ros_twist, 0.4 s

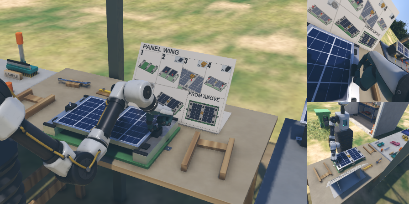R 554 -394 70, 0 -1 -100, 93 -36 0, 2, tips 18 34 106, 18 58 108, 7 45 63, -10 42 56, -22 41 51. Base. Camera -527 -885 811, 80 38 -47, 44 -90 2

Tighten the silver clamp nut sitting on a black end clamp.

twist: {linear: {x: 0.004, y: -0.003, z: 0.012}, angular: {x: 0.00, y: -0.02, z: 0.00}}
gripper: {position: 0.003}
thumb: {thumb_x: -0.006, thumb_y: -0.046, thumb_z: 0.026}
index: {index_x: -0.010, index_y: 0.049, index_z: 0.028}
middle: {middle_x: 0.000, middle_y: 0.000, middle_z: 0.000}
ring: {ring_x: 0.003, ring_y: -0.003, ring_z: 0.000}
little: {little_x: -0.001, little_y: -0.003, little_z: 0.000}
cmd_vel: {linear: {x: 0.000, y: 0.000}, angular: {z: 0.000}}
